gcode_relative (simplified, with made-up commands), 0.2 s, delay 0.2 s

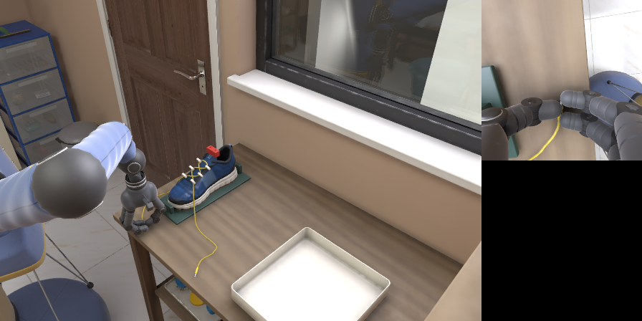R 484 -255 8, 0 2 -100, -99 -14 0, 0, tips 0 -11 159, 15 8 160, -15 8 160. Base. Camera 374 -1256 961, 33 74 -59, 91 -42 -2

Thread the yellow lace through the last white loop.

G91 G1 X0.5 Y-0.1 Z0.1
